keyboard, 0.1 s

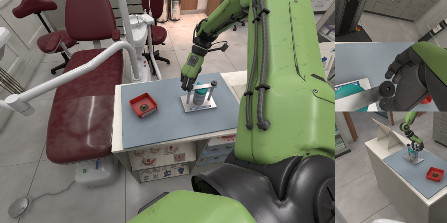R 104 470 490, 2 99 10, -58 9 -81, 35, tips 15 22 124, 24 71 125, 6 72 126, -10 40 65. Base. Camera 626, 0 81 59, 100 0 0

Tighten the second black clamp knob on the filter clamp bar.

> s1 k1 q6 j1 x1
